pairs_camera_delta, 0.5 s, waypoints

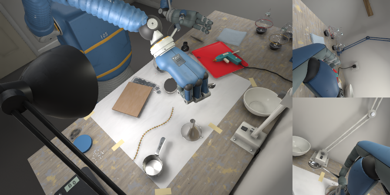R 189 0 699, 27 70 66, 55 45 -70, 0, tips 30 61 175, 34 85 179, 11 70 109, -19 66 97. L 300 -455 1061, 11 66 -74, -99 -2 -16, 154, tips 26 17 196, 37 -167 198, 7 -168 200, -22 -169 194. Camera 749, -14 -60 -79

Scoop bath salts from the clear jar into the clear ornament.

R: position x=+6 y=+0 z=-6 rotation rx=-2.9 ry=-8.6 rz=-9.5 grip=+1 thumb thumb_x=+0 thumb_y=+2 thumb_z=-1 index index_x=+0 index_y=-3 index_z=-1 middle middle_x=+0 middle_y=+0 middle_z=+0 ring ring_x=+0 ring_y=+0 ring_z=-1 | L: position x=+0 y=+0 z=+0 rotation rx=+0.0 ry=+0.0 rz=-0.1
